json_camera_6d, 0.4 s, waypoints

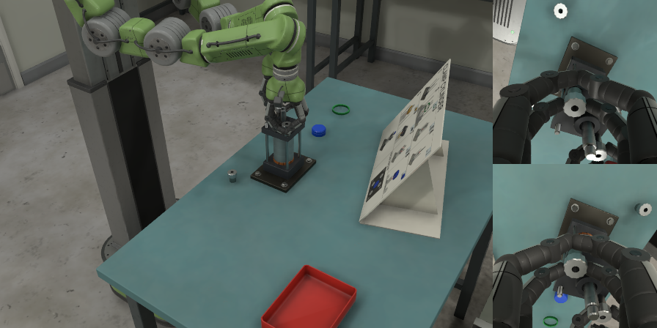R 100 -92 1346, 5 79 61, -97 -11 23, 0, tips 18 -6 141, 18 3 140, -18 17 145, -18 -17 145. L 94 -166 1441, 6 79 60, 97 11 -23, 0, tips 19 6 142, 18 -3 140, -18 -17 146, -18 18 146. Base. Camera 935, -5 -79 -61
{"right": {"position": [0.100, -0.092, 1.346], "rotation": [-0.249, 0.603, -0.758, -0.967, -0.114, 0.228], "gripper": 0.000, "thumb": [0.018, -0.006, 0.141], "index": [0.018, 0.003, 0.140], "middle": [-0.018, 0.017, 0.145], "ring": [-0.018, -0.017, 0.145]}, "left": {"position": [0.094, -0.166, 1.441], "rotation": [0.248, -0.598, 0.762, 0.967, 0.107, -0.230], "gripper": 0.000, "thumb": [0.019, 0.006, 0.142], "index": [0.018, -0.003, 0.140], "middle": [-0.018, -0.017, 0.146], "ring": [-0.018, 0.018, 0.146]}, "base": [0.000, 0.000, 0.000]}

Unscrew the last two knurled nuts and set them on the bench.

{"right": {"position": [0.103, -0.092, 1.341], "rotation": [-0.056, 0.612, -0.789, -0.997, 0.010, 0.078], "gripper": 0.000, "thumb": [0.018, 0.015, 0.127], "index": [0.018, -0.026, 0.118], "middle": [-0.018, -0.028, 0.112], "ring": [-0.018, 0.029, 0.113]}, "left": {"position": [0.091, -0.167, 1.441], "rotation": [0.064, -0.608, 0.791, 0.996, -0.005, -0.085], "gripper": 0.000, "thumb": [0.019, -0.015, 0.127], "index": [0.018, 0.027, 0.118], "middle": [-0.018, 0.030, 0.112], "ring": [-0.018, -0.029, 0.112]}, "base": [0.000, 0.000, 0.000]}
